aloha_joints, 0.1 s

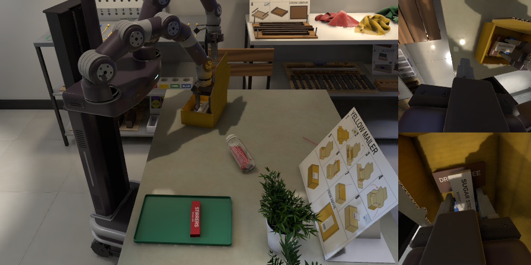R joints -59 60 18 67 1 35 -32, 310 226 790, -1 0 -100, 100 0 -1, 52. L joints 57 29 16 102 17 43 -70, 291 464 941, 8 -25 -97, 1 -97 25, 0. Torso joints 716. Base. Camera 757 -1139 1628, -27 78 -57, 95 31 -3
[0.998, 0.502, 0.284, 1.783, 0.301, 0.758, -1.215, 0.00, -1.025, 1.046, 0.319, 1.172, 0.012, 0.604, -0.560, 0.55, 0.716, 0.000, 0.000, 0.000]

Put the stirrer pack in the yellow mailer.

[0.999, 0.501, 0.284, 1.783, 0.301, 0.758, -1.216, 0.00, -1.029, 0.986, 0.321, 1.213, 0.011, 0.622, -0.554, 0.55, 0.716, 0.000, 0.000, 0.000]
